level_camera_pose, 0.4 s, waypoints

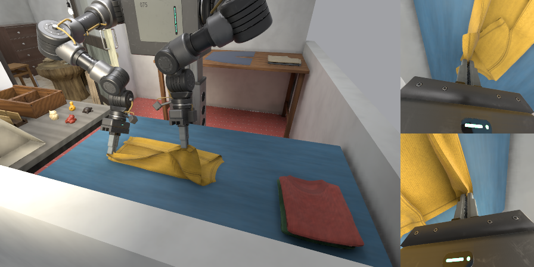R -349 482 630, -18 81 -56, -24 -59 -77, 4. L -58 406 564, 4 93 -37, 32 34 89, 3. Base. Camera 527, -1 54 84, 100 1 0
R413621408482581444476441423004 L486602391504593463532534589003 B500500500

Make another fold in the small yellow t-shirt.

R412621407482581444476441423000 L485601390525588459528534590001
